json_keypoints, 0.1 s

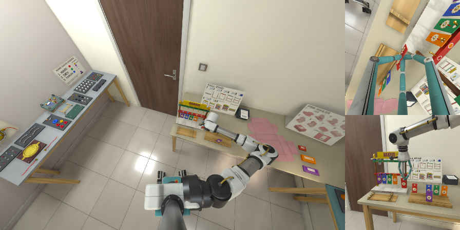R 543 -351 153, 22 -7 -97, 93 -30 23, 1, tips 0 -8 199, 5 4 199, -5 4 199. Base. Camera 46 -13 1196, 53 -1 -85, -3 -100 -1
{"arm": {"points": [516.2, -342.1, 270.2, 533.2, -347.7, 151.0, 552.6, -353.9, 156.0], "thumb": [0.0, -7.7, 199.3], "index": [5.4, 3.6, 199.0], "middle": [-5.3, 3.7, 198.7]}, "base": [0.0, 0.0, 0.000]}

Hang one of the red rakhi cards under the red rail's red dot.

{"arm": {"points": [556.4, -315.9, 269.3, 588.2, -325.4, 153.5, 606.2, -330.6, 160.6], "thumb": [0.0, 2.1, 196.2], "index": [-0.8, -3.9, 195.9], "middle": [0.8, -3.8, 195.7]}}
